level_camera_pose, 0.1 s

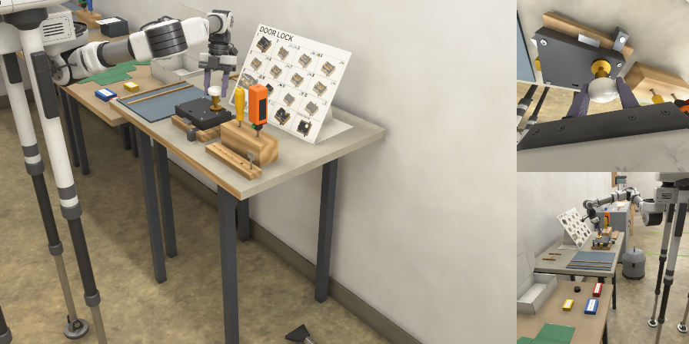R -141 689 1653, -10 95 -31, 95 0 -31, 46. Base. Camera 1691, 0 51 86, 100 0 0
R465672663490595469595500469046 B500500500

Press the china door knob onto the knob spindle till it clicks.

R465673663490595469595500469037
